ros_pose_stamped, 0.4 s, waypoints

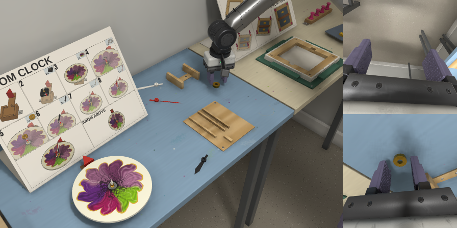R 83 -686 35, 0 1 -100, 88 -47 0, 38. L 447 -40 263, 0 0 -100, 0 -100 0, 94. Base. Camera 880 -57 798, -50 -54 -68, -74 68 1
right_pose: {position: {x: 0.0826, y: -0.6859, z: 0.0351}, orientation: {x: -0.858, y: -0.514, z: -0.001, w: 0.002}}
right_gripper: {position: 0.0383}
left_pose: {position: {x: 0.4471, y: -0.0395, z: 0.2633}, orientation: {x: 1.000, y: 0.000, z: 0.000, w: 0.000}}
left_gripper: {position: 0.0940}
base: {forward: 0.0000, left: 0.0000, turn_left: 0.000}

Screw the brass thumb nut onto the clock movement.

right_pose: {position: {x: 0.0823, y: -0.6863, z: 0.0142}, orientation: {x: -0.857, y: -0.516, z: -0.001, w: 0.002}}
base: {forward: 0.0000, left: -0.0002, turn_left: 0.000}
